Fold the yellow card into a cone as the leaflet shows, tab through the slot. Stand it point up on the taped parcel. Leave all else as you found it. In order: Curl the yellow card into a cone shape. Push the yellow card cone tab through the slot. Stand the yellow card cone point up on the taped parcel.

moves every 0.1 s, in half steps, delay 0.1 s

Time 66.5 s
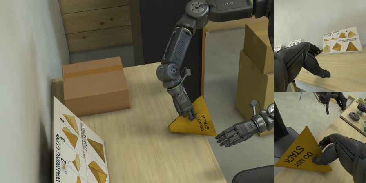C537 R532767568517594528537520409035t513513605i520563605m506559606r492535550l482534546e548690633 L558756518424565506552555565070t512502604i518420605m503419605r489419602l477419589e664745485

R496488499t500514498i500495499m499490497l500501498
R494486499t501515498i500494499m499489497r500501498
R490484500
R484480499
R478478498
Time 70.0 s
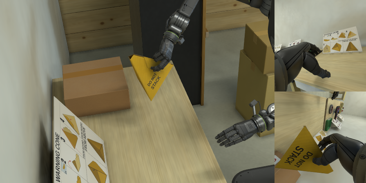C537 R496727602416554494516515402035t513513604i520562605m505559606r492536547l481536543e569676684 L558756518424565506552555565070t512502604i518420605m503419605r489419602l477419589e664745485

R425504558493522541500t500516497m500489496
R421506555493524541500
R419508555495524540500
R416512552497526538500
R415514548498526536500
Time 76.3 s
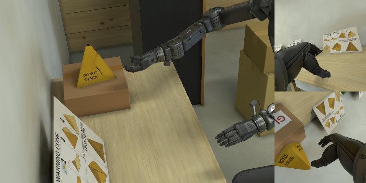C537 R476733616407508536465511407058t513504605i520574605m505574605r492534556l482533550e574720677 L558756518424565506552555565070t512502604i518420605m503419605r489419602l477419589e664745485

hold
hold
R502496500
hold
hold
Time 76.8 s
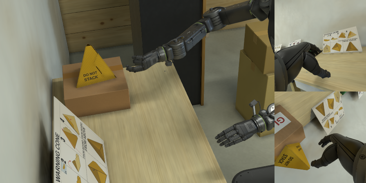C537 R476733616407508536465511407058t513504605i520574605m505574605r492534556l482533550e574720677 L558756518424565506552555565070t512502604i518420605m503419605r489419602l477419589e664745485

hold
hold
hold
hold
hold
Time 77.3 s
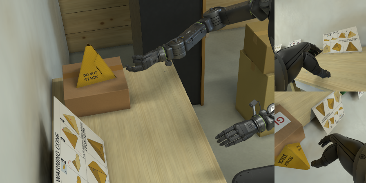C537 R476733616407508536465511407058t513504605i520574605m505574605r492534556l482533550e574720677 L558756518424565506552555565070t512502604i518420605m503419605r489419602l477419589e664745485

hold
hold
hold
hold
hold
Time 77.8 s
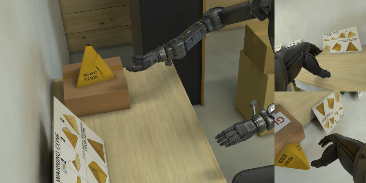C537 R476733616407508536465511407058t513504605i520574605m505574605r492534556l482533550e574720677 L558756518424565506552555565070t512502604i518420605m503419605r489419602l477419589e664745485

done
